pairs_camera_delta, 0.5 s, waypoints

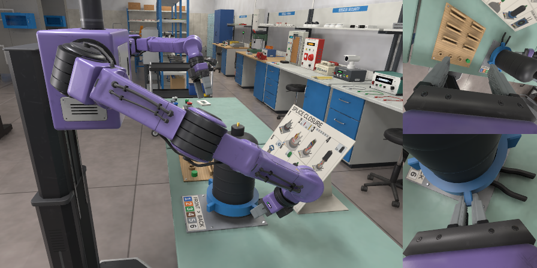R 175 241 842, -42 55 72, 76 -22 61, 14. L 14 -172 1165, 24 97 5, 37 -4 -93, 80. Base. Camera 583, 2 -93 -38

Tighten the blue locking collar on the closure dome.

R: position x=-14 y=+5 z=-9 rotation rx=-0.2 ry=+8.0 rz=+3.2 grip=-13 | L: position x=+0 y=+0 z=+0 | base forward=+0 left=+0 turn_left=+0.0
